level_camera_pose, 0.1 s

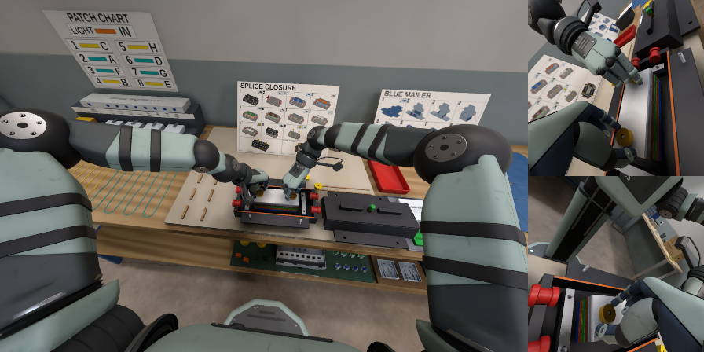R 97 487 341, 1 100 0, -75 0 -67, 19, tips 13 17 105, 13 62 105, 6 36 61, -8 34 54. L -15 487 351, 0 100 0, -74 0 -68, 20, tips 13 -17 105, 13 -62 106, 6 -37 62, -8 -34 55. Base. Head 6 49. Camera 583, 0 75 66, 100 0 0
R524622335501600500425500433019t500500500i500500500m500500500r500500500 L496622338500600500426500432020t500500500i500500500m500500500r500500500 B500500500 E500500

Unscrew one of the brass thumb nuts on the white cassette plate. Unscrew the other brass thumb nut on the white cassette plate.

R525622335501600499404500473019m500500501r500500501 L496622338500600500404500473020r500500501
